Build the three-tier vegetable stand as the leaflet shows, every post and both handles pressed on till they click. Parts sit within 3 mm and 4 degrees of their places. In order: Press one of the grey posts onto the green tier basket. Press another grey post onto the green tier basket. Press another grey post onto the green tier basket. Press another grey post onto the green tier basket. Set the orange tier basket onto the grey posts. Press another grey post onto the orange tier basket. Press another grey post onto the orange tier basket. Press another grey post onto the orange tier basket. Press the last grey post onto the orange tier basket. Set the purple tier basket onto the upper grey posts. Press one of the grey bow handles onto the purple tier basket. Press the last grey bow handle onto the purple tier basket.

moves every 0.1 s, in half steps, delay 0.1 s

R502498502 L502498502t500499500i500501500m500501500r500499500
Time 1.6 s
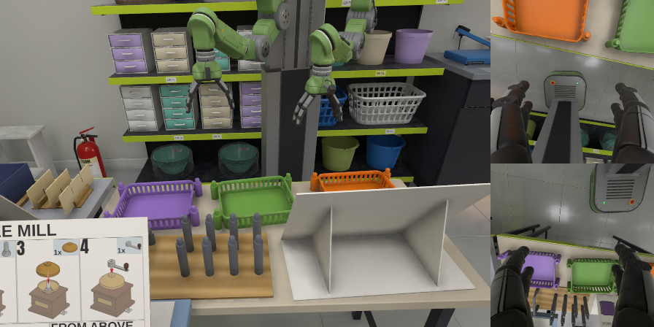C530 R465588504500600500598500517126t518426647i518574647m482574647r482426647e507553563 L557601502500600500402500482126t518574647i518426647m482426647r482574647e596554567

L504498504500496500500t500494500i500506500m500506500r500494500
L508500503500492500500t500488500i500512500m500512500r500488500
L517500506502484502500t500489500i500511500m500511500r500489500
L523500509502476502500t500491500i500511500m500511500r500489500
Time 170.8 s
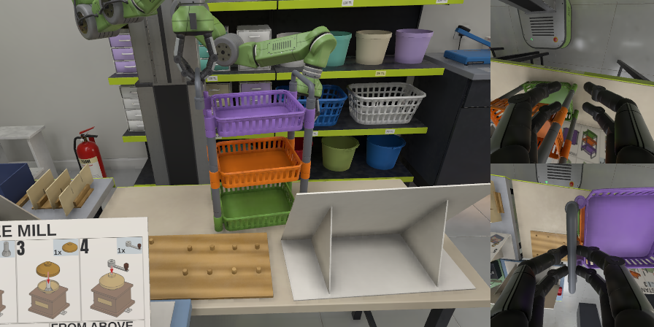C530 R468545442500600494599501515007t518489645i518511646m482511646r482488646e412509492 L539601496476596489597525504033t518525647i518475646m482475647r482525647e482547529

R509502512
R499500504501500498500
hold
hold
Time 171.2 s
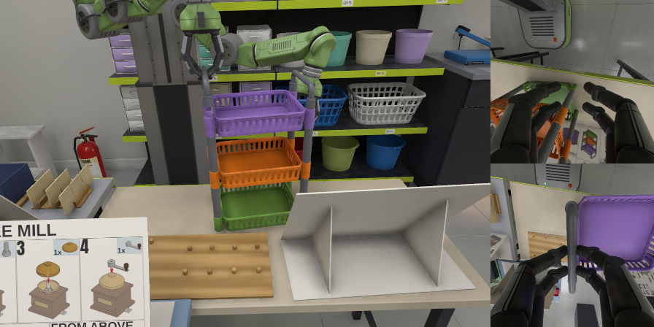C530 R471546444500600494599501516007t518489645i518511646m482511646r482488646e414509493 L539601496476596489597525504033t518525647i518475646m482475647r482525647e481547529

R499506506
R500512508498498500500
R499514506
R497514505
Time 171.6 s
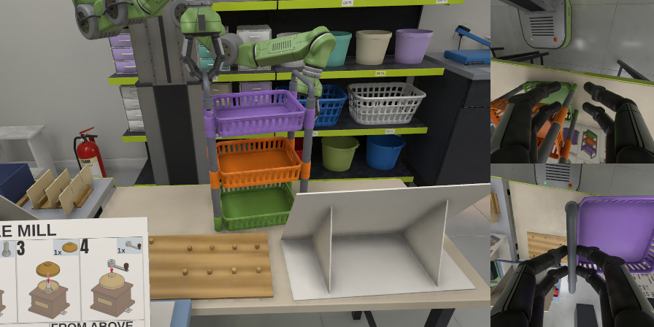C530 R471548444500600494599501517007t518489645i518511646m482511646r482488646e414510494 L539601496476596489597525504033t518525647i518475646m482475647r482525647e482547529

R497516503
R496516501
R497510503
R499502502
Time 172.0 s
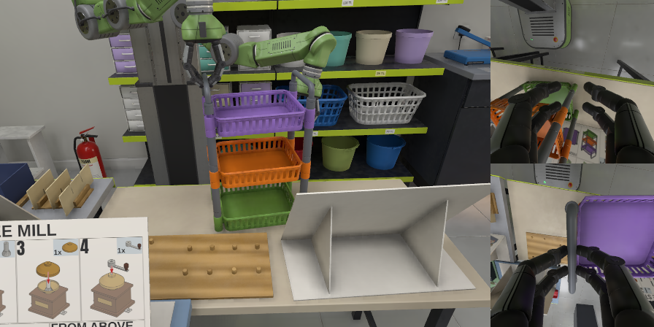C530 R471551444500600494599501517007t518489645i518511646m482511646r482488646e414513494 L539601496476596489597525504033t518525647i518475646m482475647r482525647e482547529

R499498502
hold
hold
R497504503
R499510502
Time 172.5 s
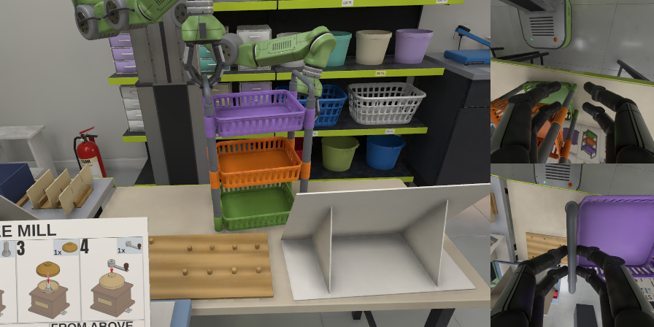C530 R471551444500600494599501517007t518489645i518511646m482511646r482488646e414514494 L539601496476596489597525504033t518525647i518475646m482475647r482525647e482547529

R499512502
R499514502
R497520503
R496524501t500527485r500540473
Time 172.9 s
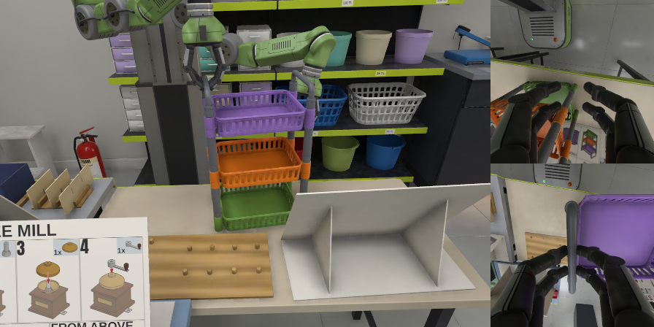C530 R471553444500600493599501517006t518489645i518511645m482511646r482488645e414515494 L539601497476596489597525504033t518525647i518475646m482475647r482525647e482547529

R496528501
R499530502t500527484i500462474r500539474
hold
hold
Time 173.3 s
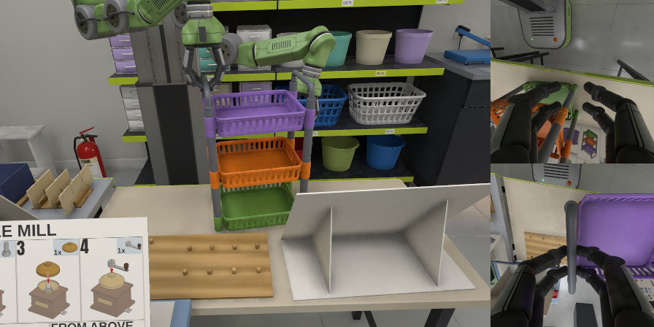C530 R471553444501600492599500517005t518489645i518510645m482510645r482487645e414516494 L539601497476596488597525504033t518525647i518475646m482475647r482525647e482547529

hold
hold
Ri500470480m500469478r500532478
R494490501
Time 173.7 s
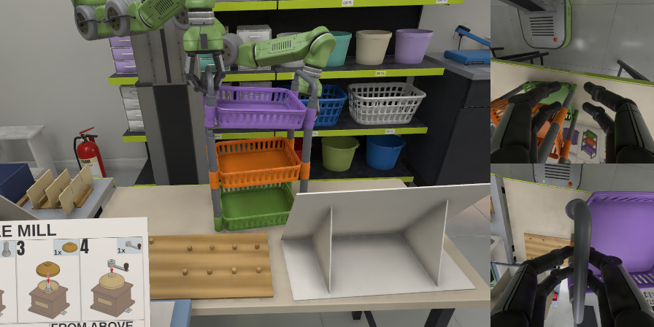C530 R471557444500600493599501517000t519494643i518503642m482503642r482494643e414518494 L539601496476596489597525504033t518525647i518475646m482475647r482525647e482548529

R493476506t500492503i500504505m500503504r500498504
R495472505m500505504
R499476502i500502504m500509504r500491504
R499486502t500502500i500497499m500496499r500503499
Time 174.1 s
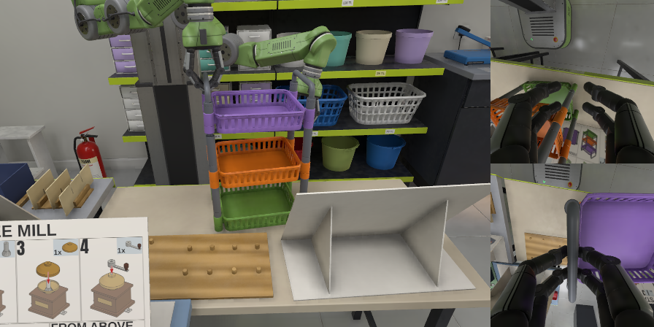C530 R471554444500600493599501517000t519489645i518505645m482505645r482494645e414516494 L539601496476596489597525504033t518525647i518475646m482475647r482525647e481547529

Rt500515493i500479487m500477487r500522488
Rt500525486i500466475m500463475r500536476
R496496501t500525485i500465473m500463472r500536473
hold
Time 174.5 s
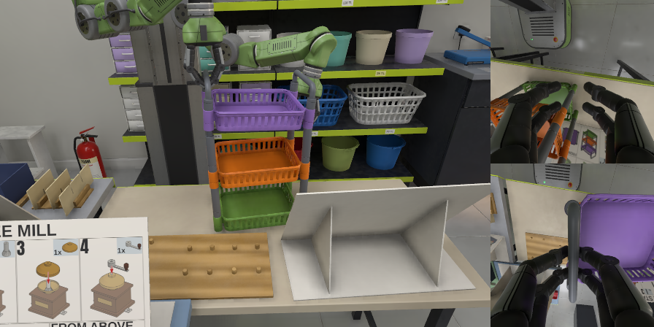C530 R472552444500600494599501517000t519492644i518502644m482504644r482497644e414515494 L539601496475596489597525504033t518525647i518475646m482475647r482525647e482547529

R497498503t500497503i500506503m500505502r500494503
R497502503t500497503i500507503
R499504502t500498502m500505501r500494502
R499506502t500502500
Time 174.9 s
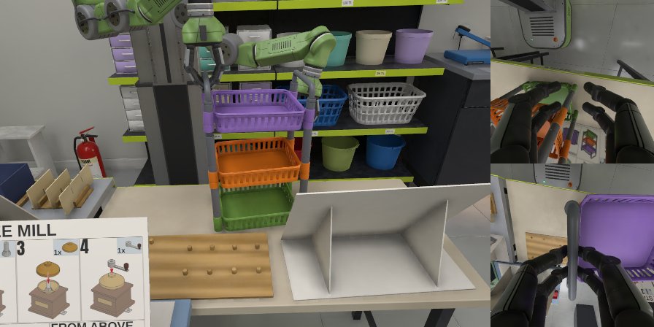C530 R471553444500600494599501517001t519490646i518507646m482508646r482492646e414515494 L539601496476596489597525504033t518525647i518475646m482475647r482525647e481547529

R499506502t500504500
R497508503m500501500
R497508503t500507496i500489495m500489495r500512494
R497510503t500517489i500473484m500473484r500527484
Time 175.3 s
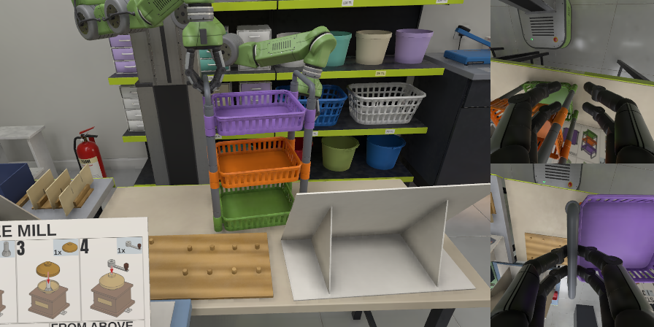C530 R471555444500600494599501517000t519493647i518509646m482510646r482490646e414516494 L539601496476596489597525504033t518525647i518475646m482475647r482525647e482547529

R497510503t500520487i500470481m500470481r500530481
Rt500506497i500489495m500492496r500508497
R497500503t500495502i500505502m500507503r500492503
Rt500489502i500511502m500513503r500487503
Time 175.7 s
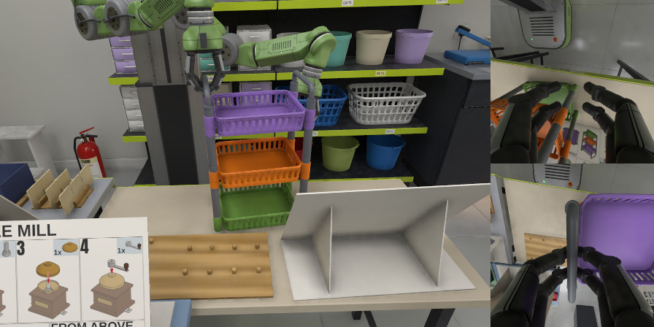C530 R471556444500600494599501517000t519494645i518505645m482505644r482495644e414518494 L539601496476596489597525504033t518525647i518475646m482475647r482525647e482547529

Rt500485501i500516502m500517502r500483502
Rt500485501i500516501m500516501r500484501
Rt500491500m500509500r500491500
hold
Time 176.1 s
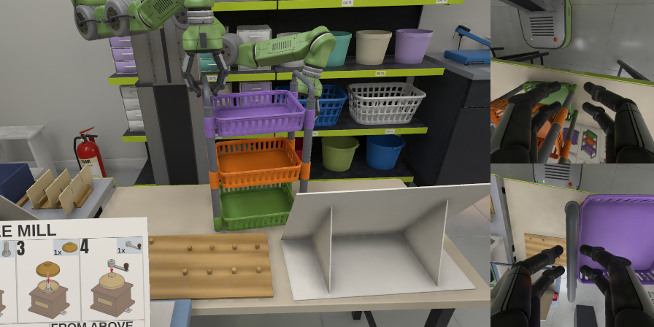C530 R471556445500600494599501517028t519477647i518521647m482523647r482477647e414518495 L539601496476596489597525504033t518525647i518475646m482475647r482525647e482547529

hold
Rm500501500r500499500
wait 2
R497478503t500495500i500504500m500504500r500496500
R497458503t500490500i500510500m500510500r500490500
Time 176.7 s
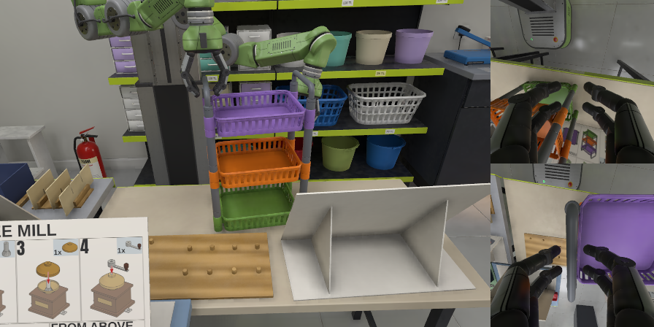C530 R471556444500600494599501517033t519475647i518525647m482525647r482475646e414518495 L539601496476596489597525504033t518525647i518475646m482475647r482525647e482547529

R497446505t500488500i500512500m500512500r500488500e502452500 Le502502500
R498440509
R498428515
R496426524
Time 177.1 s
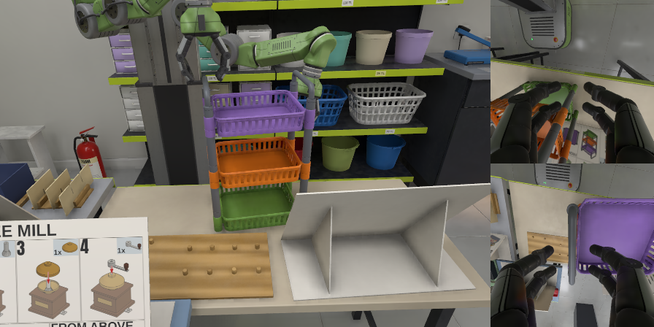C530 R471545445500600493599501517056t519464647i518536647m482536647r482464647e414509495 L539601496476596489597525504033t518525647i518475646m482475647r482525647e482547529

R495436540
R495454555
R494476553
R495492540
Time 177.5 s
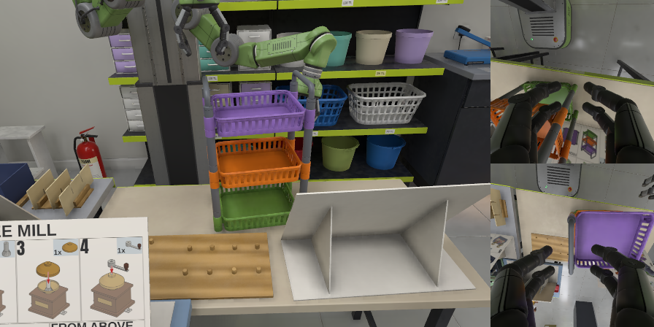C530 R471532453500600493599501517059t519462647i518537647m482537647r482463646e412499499 L539601496475596489597525504033t518525647i518475646m482475647r482525647e482548529

R497500523
hold
hold
hold
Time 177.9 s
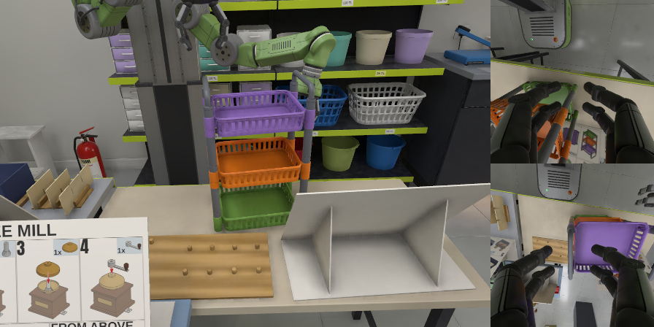C530 R470531458500600493599501517059t519462647i518537647m482537647r482463646e411499502 L539601496476596489597525504033t518525647i518475646m482475647r482525647e482548529

hold
hold
hold
hold
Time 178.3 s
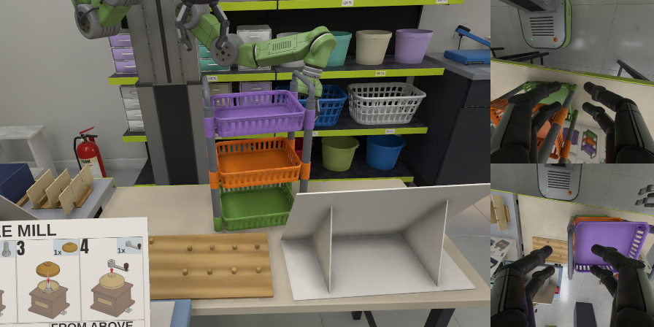C530 R470531458500600494599501517059t519462647i518537647m482537647r482463646e411499502 L539601496476596489597525504033t518525647i518475646m482475647r482525647e482548529

hold
hold
hold
hold
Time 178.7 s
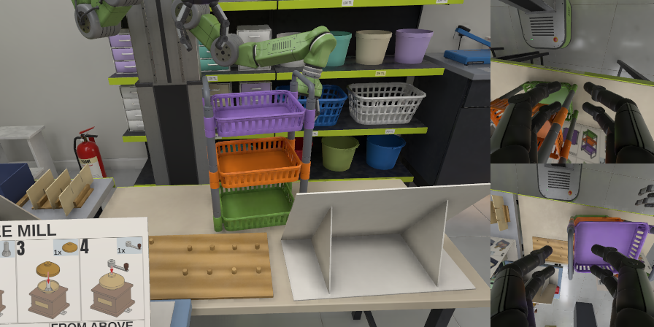C530 R470531458500600494599501517059t519462647i518537647m482537647r482463646e411499502 L539601496476596489597525504033t518525647i518475646m482475647r482525647e482548529

hold
hold
hold
hold
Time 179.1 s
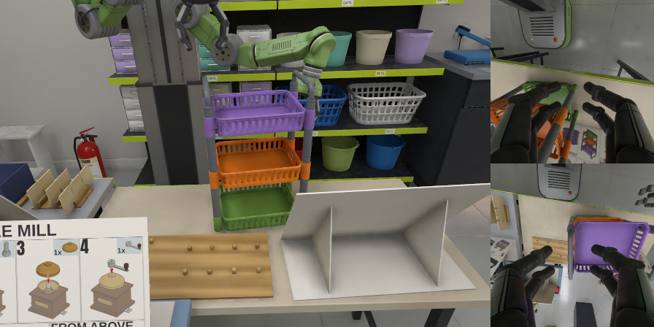C530 R470531458500600494599501517059t519462647i518537647m482537647r482463646e411499502 L539601496476596489597525504033t518525647i518475646m482475647r482525647e482548529

done
